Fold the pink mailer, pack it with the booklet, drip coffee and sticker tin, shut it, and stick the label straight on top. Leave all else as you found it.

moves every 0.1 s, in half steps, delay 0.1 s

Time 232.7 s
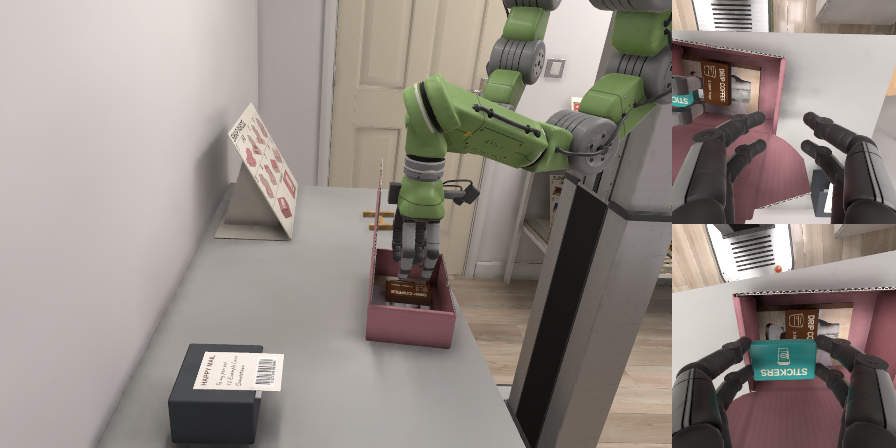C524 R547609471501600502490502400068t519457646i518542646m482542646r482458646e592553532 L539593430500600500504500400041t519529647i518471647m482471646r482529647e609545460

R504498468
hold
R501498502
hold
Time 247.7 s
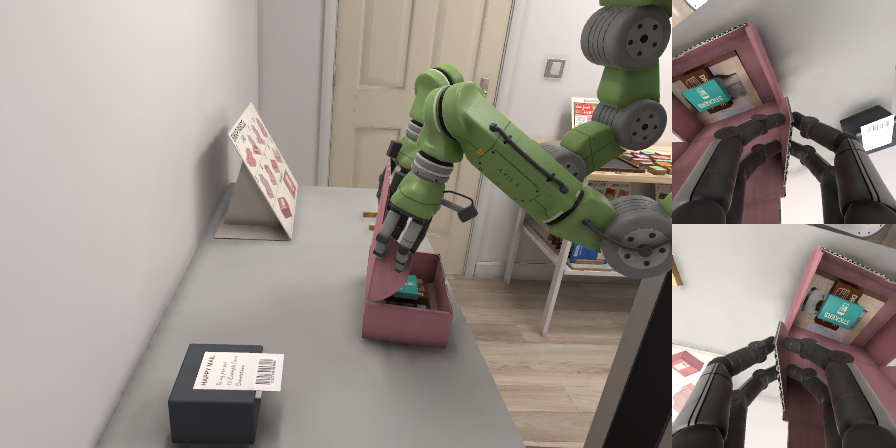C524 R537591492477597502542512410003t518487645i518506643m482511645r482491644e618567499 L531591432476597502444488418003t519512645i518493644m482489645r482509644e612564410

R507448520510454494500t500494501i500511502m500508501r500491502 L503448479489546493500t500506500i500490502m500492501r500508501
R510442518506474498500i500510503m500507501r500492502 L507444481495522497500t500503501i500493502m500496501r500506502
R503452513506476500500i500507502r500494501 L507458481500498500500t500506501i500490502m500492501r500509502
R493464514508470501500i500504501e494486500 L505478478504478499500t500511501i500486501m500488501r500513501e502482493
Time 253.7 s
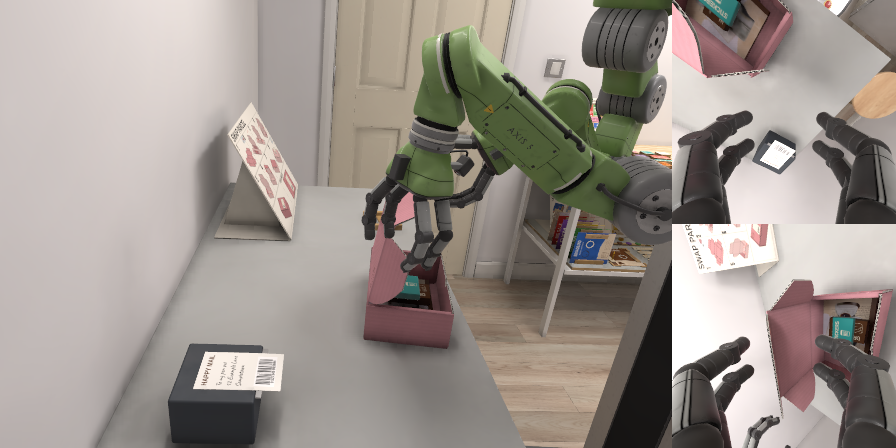C524 R556570480426567507564574480071t519456646i518543647m482544647r482456646e653574512 L529575409484599502552511415071t519544647i518457646m482457647r482543647e607551404

R513464599475528458500
R511466596472532458500
R498474578471542467500
R484488556472552474500
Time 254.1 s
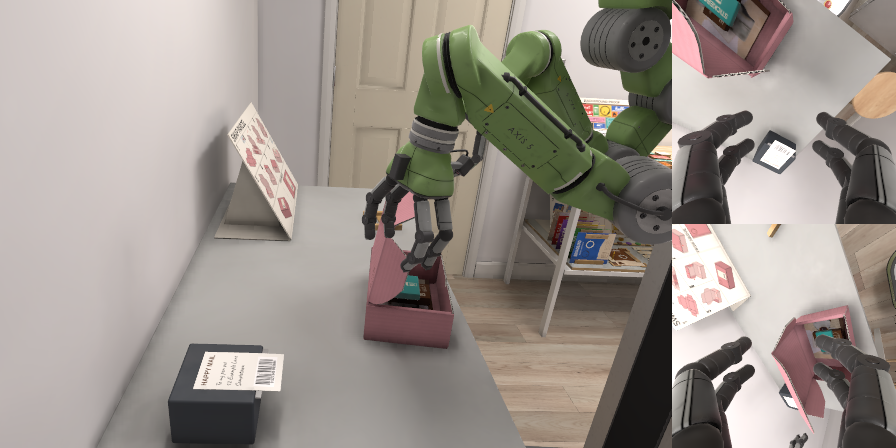C524 R558564499449586505573546450071t519457646i518543647m482544647r482456646e646563502 L530575410484599502552511415071t519544647i518457646m482457647r482543647e607551404

R469502532474562482500
R460512515477570488500
R457516508478574490500
R458516507477574491500
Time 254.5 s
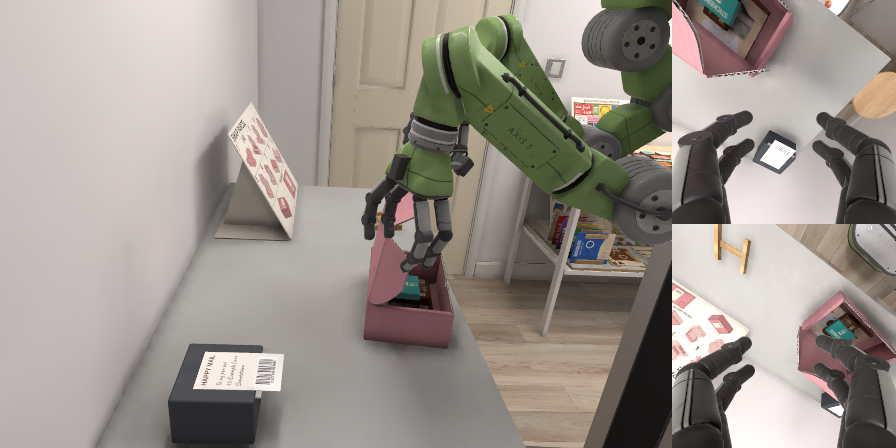C524 R551567504463593510542526413071t519457646i518543647m482544647r482456646e632558501 L529575410484599502552511415071t519544647i518457646m482457647r482543647e607551404

R458514507475574492500
R457516508475574492500
R456516506477574491500
R456514506477574491500
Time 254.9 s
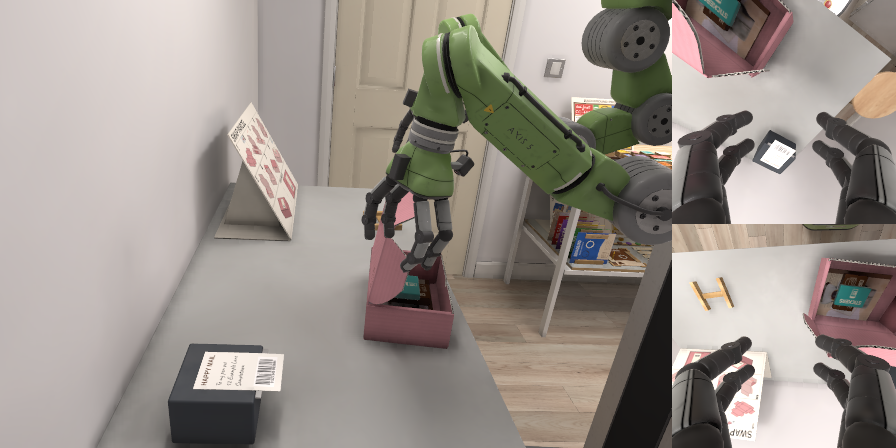C524 R541570506476597509488507401071t519457646i518543647m482544647r482456646e619554501 L529575410484599502552511415071t519544647i518457646m482457647r482543647e607551404

R457514508475572492500
R460514508476570494500
R467512507482556494500
R478508505487540498500
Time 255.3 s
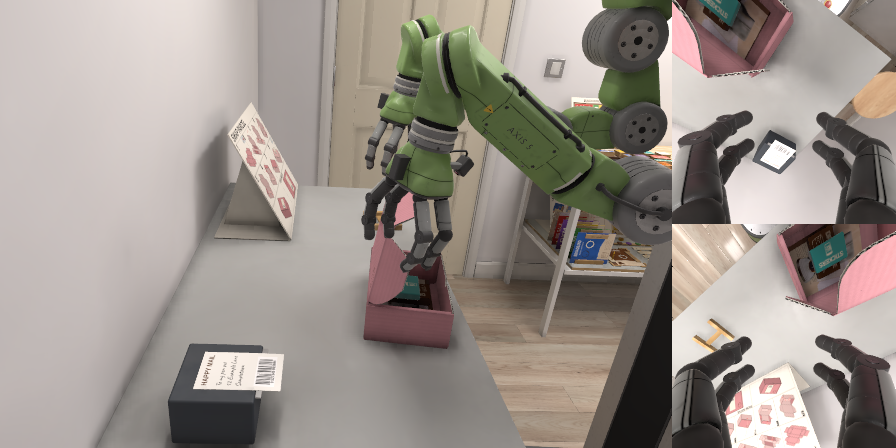C524 R532574507486599503441494419071t519457646i518543647m482544647r482456646e608550502 L529575410484599502552511415071t519544647i518457646m482457647r482543647e607551404

R491502502493520501500
R500500500
R503498500498500501500
hold
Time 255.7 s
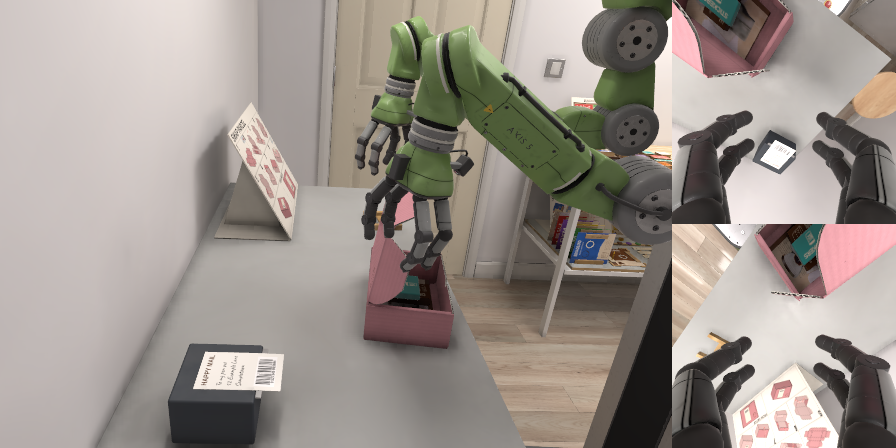C524 R531574508486599501434491425071t519457646i518543647m482544647r482456646e607550503 L529575410484599502552511415071t519544647i518457646m482457647r482543647e607551404

hold
R502510487 L488500520
R505522475501500502500e509514492 L475506545499500498500e475492516
R500536460e514518485 L472522569e475492524
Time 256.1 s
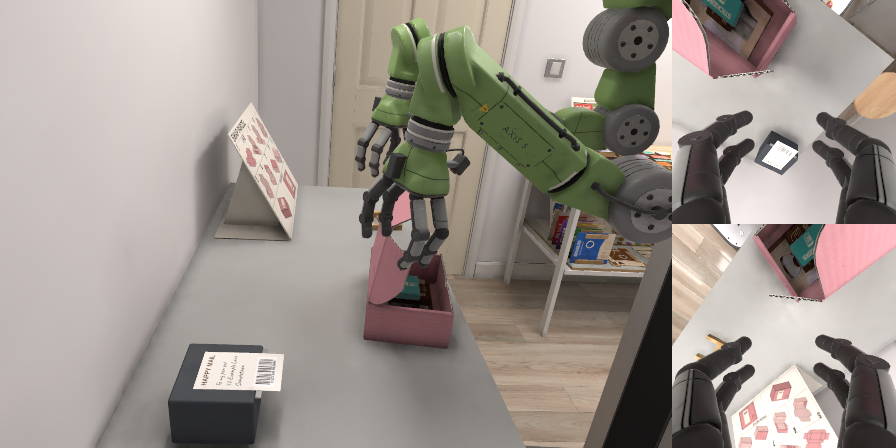C524 R531577505486599501434491425071t519457646i518543647m482544647r482456646e607552502 L527576414484599502552510415071t519544647i518457646m482457647r482543647e604550406

R495544451500500503500e508522485 L477538580e490498516
R495540457 L487544571500500500500
R497526466 L496538556
R503518463 L506526547
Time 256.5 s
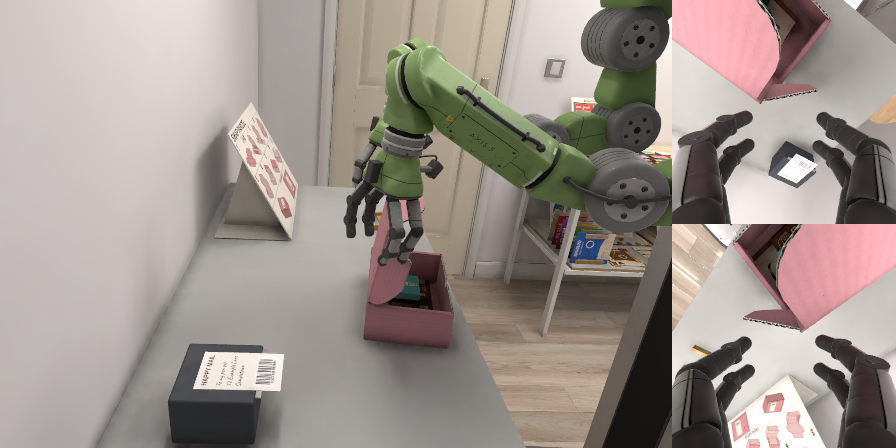C524 R529585496485599501434491425071t519457646i518543647m482544647r482456646e608556499 L523585429486599501552508415071t519544647i518457646m482456647r482543647e602551411

R511512457 L516514544
R520506459497500503500 L526508536503502503500
R527504464497500505500 L533506530505502506500
R528506468498498507500e529512497 L532506528505500506500
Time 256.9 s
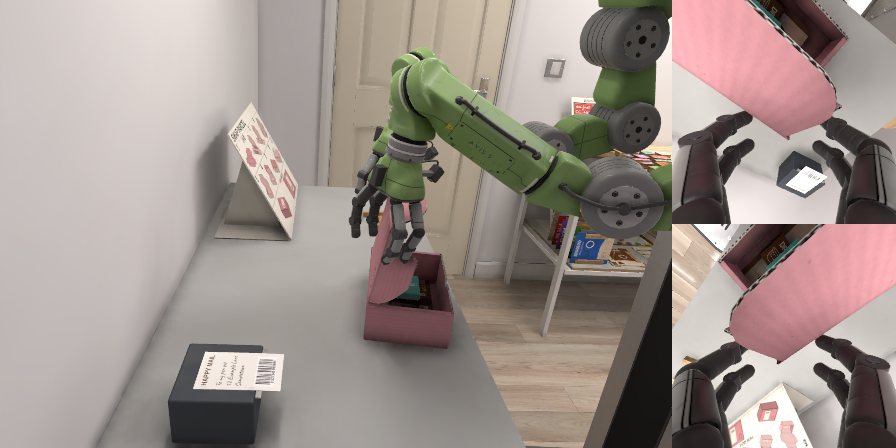C524 R532587488483599500434489425072t518455646i518543647m482544647r482456646e612559497 L528587437483599503551511415072t519545647i518457646m482456647r482543647e606555413

R523506472497498505500 L526506525505500506500t499498500
R517506477495500507500 L520506520505500506500
R513506484495500507500t500502500 L513506512505500506500
R513508491497500508500t500503501 L514508504504502507500
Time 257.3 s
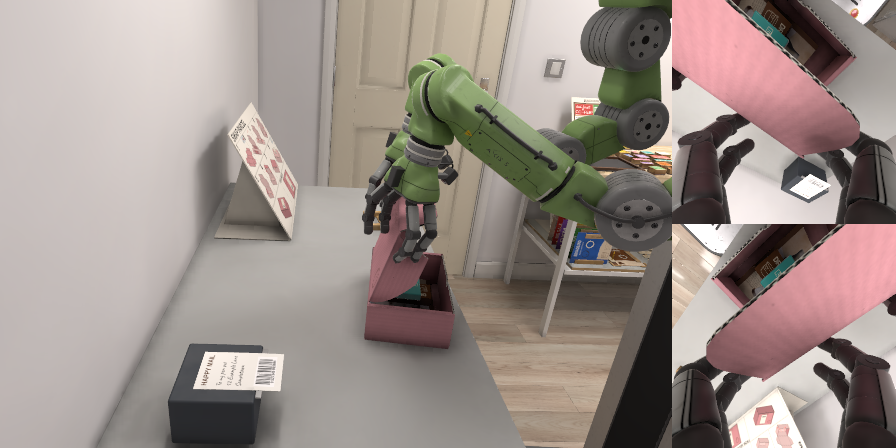C524 R536588483478597498436484425073t518455646i518543647m482544647r482456646e617562497 L532588442479598506551516415072t518545647i518457646m482456647r482543647e611559413

R517510496496498511500 L518510500506502510500t501497500
R526516499495496515500 L524516498510502515500t501496499
R531522502491496521500t500504500 L530522495511504519500
R532528504490496522500 L532528491513506521500
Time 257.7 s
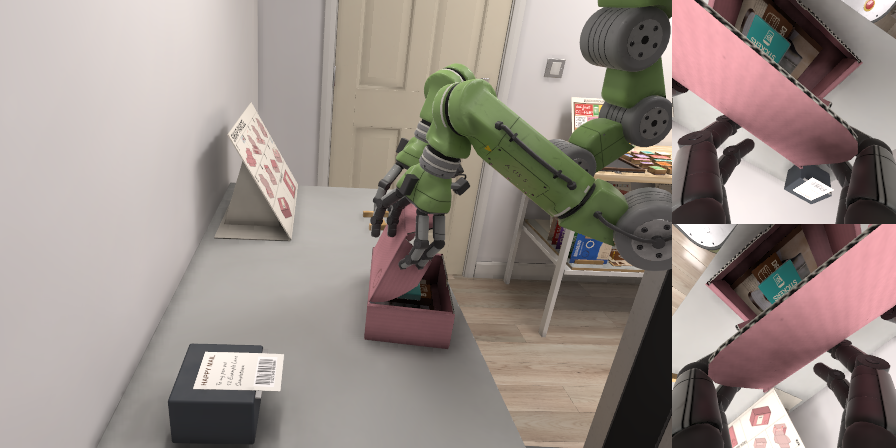C524 R540592483467594493440474424072t518456647i518544646m482544647r482456646e627570499 L536592441469594513546527415070t518543646i518457646m482456647r482543647e621566409

R531532505490494525500 L531532490514506522500
R528534505490492525500 L528534492512506524500
R527534501491492523500 L525534495512508524500t500499501
R523534499492490525500t501502499i500498500 L523534496511510522500
